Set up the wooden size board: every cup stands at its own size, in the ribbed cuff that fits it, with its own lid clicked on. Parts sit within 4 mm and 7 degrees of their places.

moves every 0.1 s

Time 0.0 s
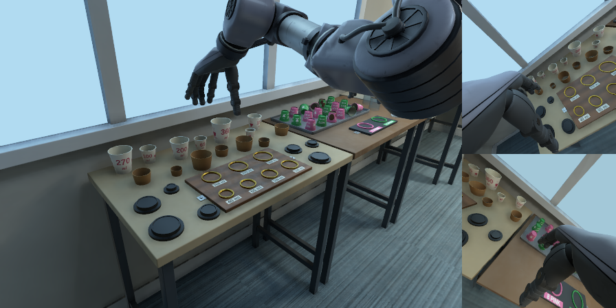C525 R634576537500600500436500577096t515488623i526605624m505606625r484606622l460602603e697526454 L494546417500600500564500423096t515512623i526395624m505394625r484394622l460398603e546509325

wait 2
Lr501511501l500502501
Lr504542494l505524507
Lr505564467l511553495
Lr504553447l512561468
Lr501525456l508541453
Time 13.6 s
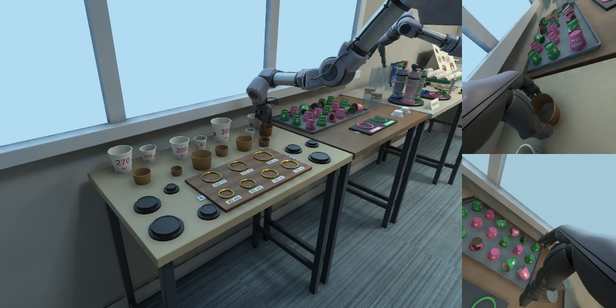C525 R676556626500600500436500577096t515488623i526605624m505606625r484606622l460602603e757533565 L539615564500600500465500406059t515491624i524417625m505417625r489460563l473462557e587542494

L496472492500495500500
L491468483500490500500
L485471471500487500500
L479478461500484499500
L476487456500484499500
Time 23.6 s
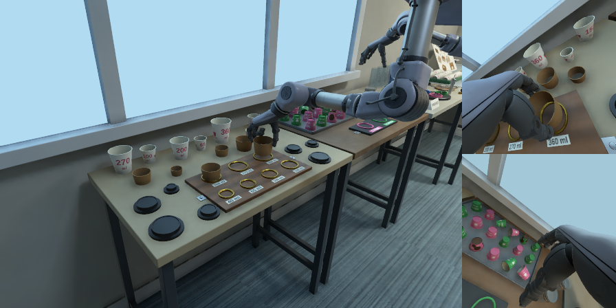C525 R676556626500600500436500577096t515488623i526605624m505606625r484606622l460602603e757533565 L531607501500600500582500443070t515494624i525409625m505409625r489460564l473462557e609549431

L501502500
hold
hold
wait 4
L499503499
L498506499
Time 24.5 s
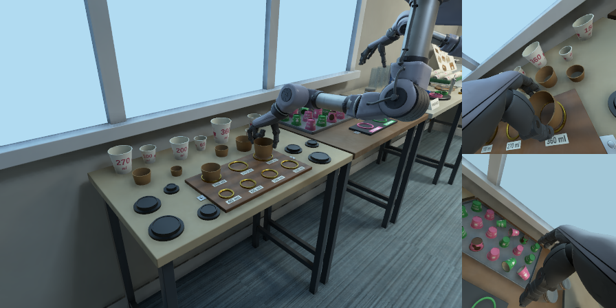C525 R676556626500600500436500577096t515488623i526605624m505606625r484606622l460602603e757533565 L531608501500600500582500443070t515494624i525409625m505409625r489460564l473462557e609549431

L498505499
hold
hold
hold
L500503500t500499500m500501500
L500506500t500501500m500501500
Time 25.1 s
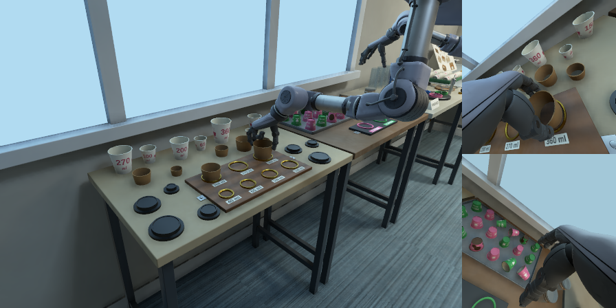C525 R676556626500600500436500577096t515488623i526605624m505606625r484606622l460602603e757533565 L531610501500600500582500442070t515494624i525409625m505409625r489460564l473462557e609549431

L501505500i500499500m500499500
Lt500501500
Lt500501500i500498500m500498500
Lt500502500i500498500m500498500
Lt500505500i501495500m500495500
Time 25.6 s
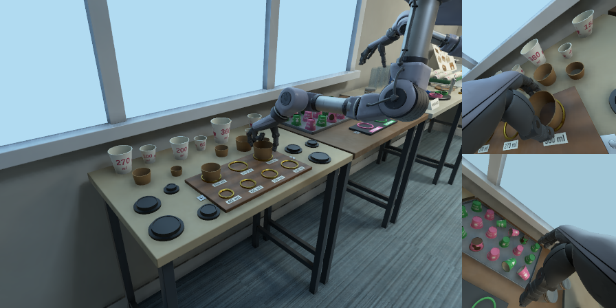C525 R676556626500600500436500577096t515488623i526605624m505606625r484606622l460602603e757533565 L531611501500600500582500443074t515496624i525406625m505407625r489460564l473462557e609549432

Lt500510500i501492500m500492500r500500501l500500501
Lt500510500i500495500m500493500r500500502l500500502
Li500497500m500496500
L500498501t500497500i500502500m500502500
L500485504t500492500i499505500m500506500
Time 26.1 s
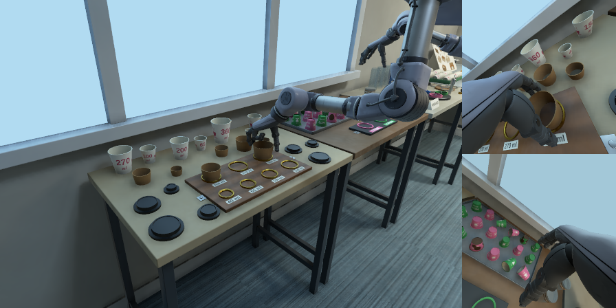C525 R676556626500600500436500577096t515488623i526605624m505606625r484606622l460602603e757533565 L531610501500600500582500443088t515504625i525401626m505401626r489460566l473462559e609549432

L501473510t500489500i499509500m500510500
L502480527t500496500i500505500m500505500
L504495546t500496500i500504500m500504500
L506507556t500499500i500500499m500500499
L507512555t500498500i500501500m500501500r500500499l500500499
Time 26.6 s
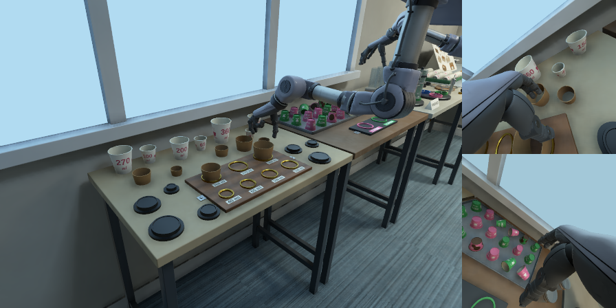C525 R676556626500600500436500577096t515488623i526605624m505606625r484606622l460602603e757533565 L533605521500600500582500443072t515496625i525409625m505408625r489460566l473462559e612554449

L505517546t499500500i500501500m500501500r500500501l500500501
L504520538t499500500i500502500
L503518523t500499500i500502500m500501500r500500499l500500499
L502514511t501500500m500501500r500500499l500501500
L500508503t500499500i500502500l500500499
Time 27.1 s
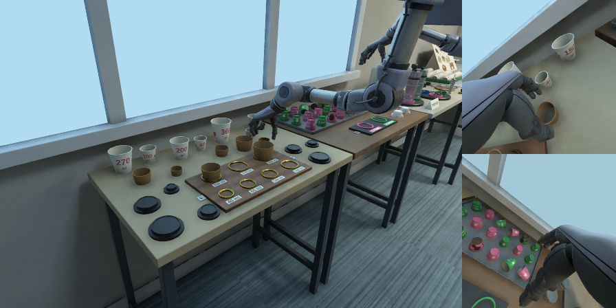C525 R676556626500600500436500577096t515488623i526605624m505606625r484606622l460602603e757533565 L535614535500600500582500442070t515495625i524410625m505409625r489460565l473463559e615556468

Lt500499500m500501500
Lt500501500i500501500r500500501l500499500
L500500499t500500499m500502500l500500501
Lt500500499m500501500
Lt500499500
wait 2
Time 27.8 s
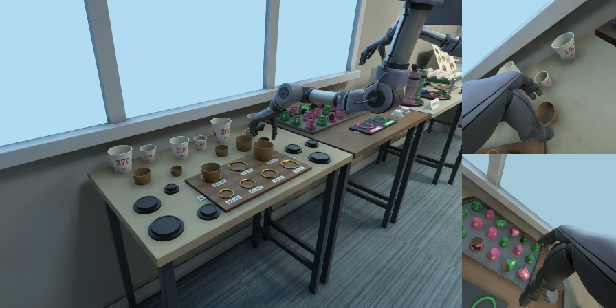C525 R676556626500600500436500577096t515488623i526605624m505606625r484606622l460602603e757533565 L535614535500600500582500443068t515495624i524412625m505411625r489460566l473463560e615556468

L500510500t500495500i500504500m500503500
L500518500t500491500i499508500m500507500
L501515500t500489500i499510500m500510500
L500507500t500489500i499511500m500511500
Lt500490500i499511500m500511500
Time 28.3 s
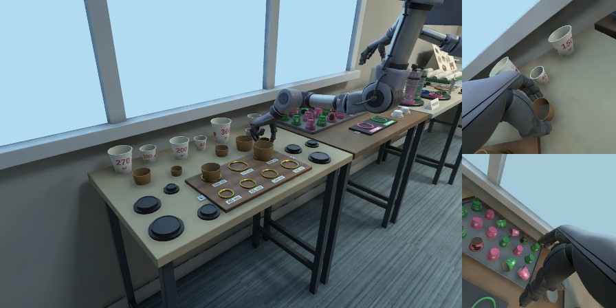C525 R676556626500600500436500577096t515488623i526605624m505606625r484606622l460602603e757533565 L535619535500600500582500442048t515484624i523422625m505421625r489460566l473463560e614556469

Lt500490500i499511500m500511500
Lt500502500i500501500m500505500
Lt500500499m500499499r500500499l500500499
Lr500500498l500500498
Lt501495499i500502499m500500499
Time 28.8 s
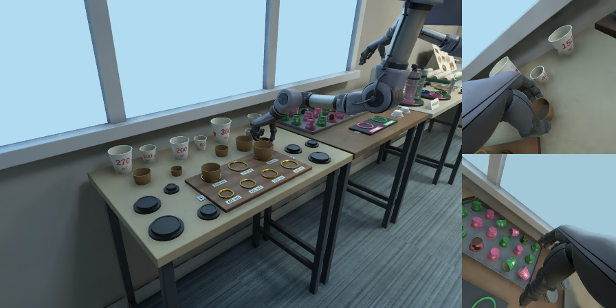C525 R676556626500600500436500577096t515488623i526605624m505606625r484606622l460602603e757533565 L535620535500600500582500442042t515483624i523426625m505426625r489460565l473462559e614556469

Li500503500m500502500
Lt500497500r500500499
hold
hold
L500491500500499500500
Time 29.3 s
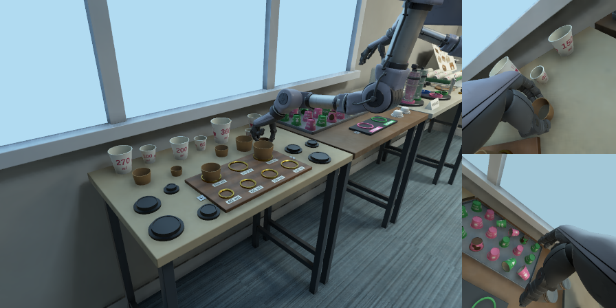C525 R676556626500600500436500577096t515488623i526605624m505606625r484606622l460602603e757533565 L535620535500600500582500442040t515482624i523427626m505426625r489460564l473463558e614556469

L500481498500497500500
L498471490500494500500
L495465481500491500500
L492465469500489500500
L490471461500489500500
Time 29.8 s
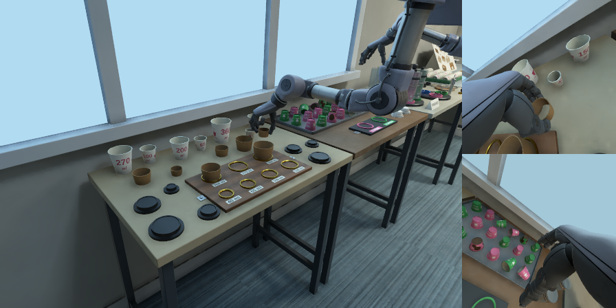C525 R676556626500600500436500577096t515488623i526605624m505606625r484606622l460602603e757533565 L533605527500600500588500453040t515482624i523427626m505427625r489460564l473463558e615556462

L489477455500488500500
L488482452499488500500
L488488450499488499500
L487492449500488500500
L487496449500489500500
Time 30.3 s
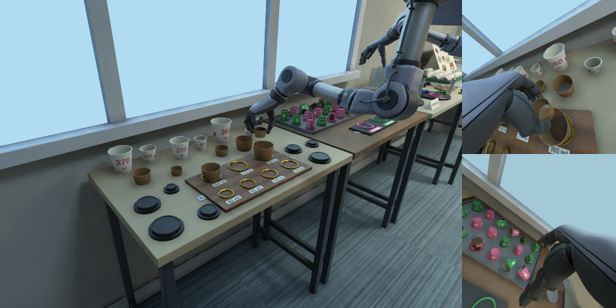C525 R676556626500600500436500577096t515488623i526605624m505606625r484606622l460602603e757533565 L526596502500600500597500474040t515482624i523427626m505427625r489460564l473463558e608551437

L488499449500489500500
L487501449499488500500
L487504449499488500500
L487508450500488500500
L488512449500488500500
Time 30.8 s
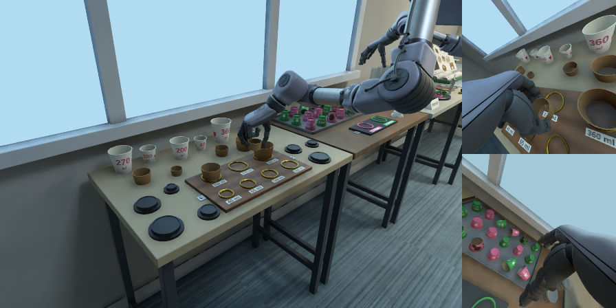C525 R676556626500600500436500577096t515488623i526605624m505606625r484606622l460602603e757533565 L519597475500600500600500495040t515482624i523427626m505427625r489460564l473463558e597535412

L488516451500488500500
L489520454500488500500
L491524464500490500500
L494527473499491500500
L497523485499494500500
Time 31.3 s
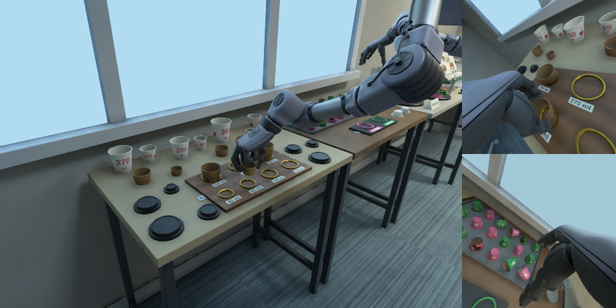C525 R676556626500600500436500577096t515488623i526605624m505606625r484606622l460602603e757533565 L514609453500600500599499515040t515482624i523427626m505427625r489460564l473463558e595529406

L499517494500497501500
L499509498
hold
hold
hold
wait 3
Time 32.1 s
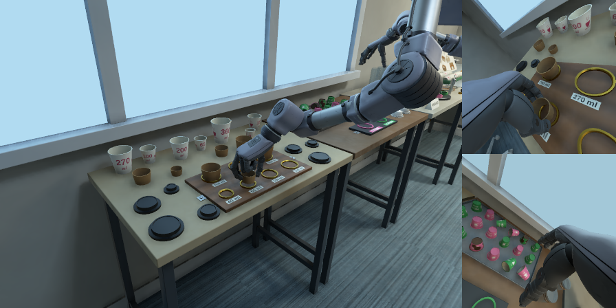C525 R676556626500600500436500577096t515488623i526605624m505606625r484606622l460602603e757533565 L513613451500600500599500517040t515482624i523427626m505427625r489460564l473463558e597532408

L500504500
L500507501
L500505501
hold
hold
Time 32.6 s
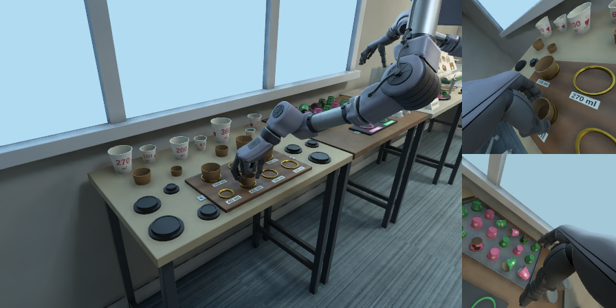C525 R676556626500600500436500577096t515488623i526605624m505606625r484606622l460602603e757533565 L513615452500600500599500517040t515482624i523427626m505427625r489460564l473463558e597533410

hold
L500503500t501498500i500501500
L500506500t500499500
L500505500t500501500i500499500m500499500
hold
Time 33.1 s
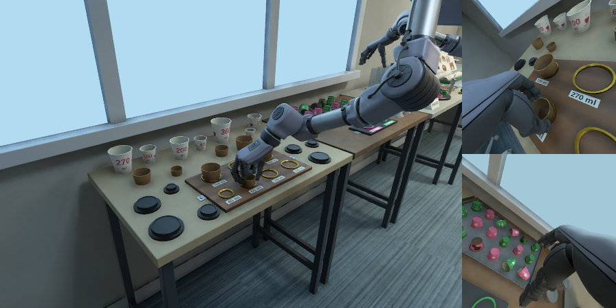C525 R676556626500600500436500577096t515488623i526605624m505606625r484606622l460602603e757533565 L513617452500600500599500517041t515482624i523427626m505427625r489460564l473463558e598535411

Lt500501500i500499500m500498500
Lt500501500i500498500
Lt500503500i500497500m500497500
Lt500507500i501492500m500493500r500500501l500500501
Lt500509500i501490500m500490500r500500502
hold
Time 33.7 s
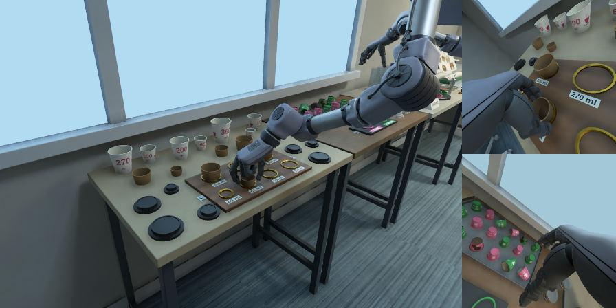C525 R676556626500600500436500577096t515488623i526605624m505606625r484606622l460602603e757533565 L513617452500600500599500517055t515489624i524418626m505419625r489460564l473463558e598535411

Lt500503500l500500501
L500498501t500499500i500500499m500499500r500500501
L499484501t500502500i500497500m500497500
L497472505500501500500t500506500i501494500m500494500
L491472520500503500500m500494500
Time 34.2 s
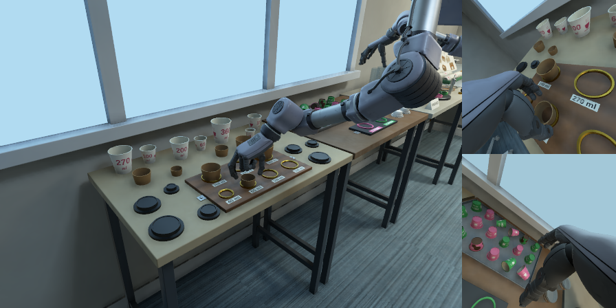C525 R676556626500600500436500577096t515488623i526605624m505606625r484606622l460602603e757533565 L513611452499600500599501517066t515494624i524412626m505412625r489460566l473463559e596531407

L486481538500505500500
L483490549500506500500
L482495549500506499500
L481498550500506499500
L481500550500506500500
